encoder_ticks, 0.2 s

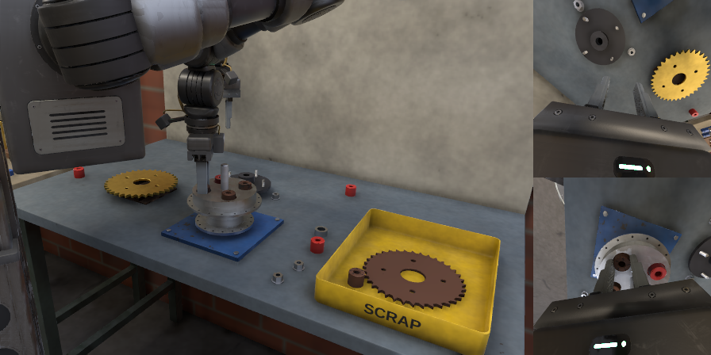R joints 103 -13 -111 125 -63 -3 73, 294 13 114, 0 0 -100, 47 88 0, 28. L joints 114 34 -119 128 -66 7 77, 424 237 183, 0 0 -100, -97 23 0, 42. Torso joints 751. Base. Camera -16 -802 471, 46 81 -36, 87 -49 3
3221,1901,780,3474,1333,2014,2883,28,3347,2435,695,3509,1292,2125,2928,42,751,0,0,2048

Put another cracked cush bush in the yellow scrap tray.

3220,1903,779,3476,1333,2014,2883,0,3347,2434,695,3509,1292,2125,2929,42,751,0,0,2048
